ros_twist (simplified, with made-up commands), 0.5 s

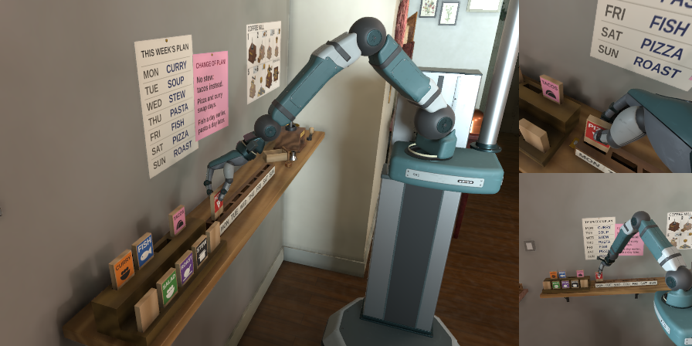R 434 -545 115, 44 1 -90, 3 -100 1, 9, tips 15 35 125, 21 58 126, 4 58 126. Base. Camera 1327 -77 607, -86 -33 -39, -36 93 0

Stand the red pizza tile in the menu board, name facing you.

twist: {linear: {x: -0.001, y: -0.001, z: -0.022}, angular: {x: -0.01, y: -0.02, z: -0.01}}
gripper: {position: 0.000}
thumb: {thumb_x: 0.000, thumb_y: 0.000, thumb_z: 0.000}
index: {index_x: 0.000, index_y: 0.000, index_z: 0.000}
middle: {middle_x: 0.000, middle_y: 0.000, middle_z: 0.000}
cmd_vel: {linear: {x: 0.000, y: 0.000}, angular: {z: 0.000}}
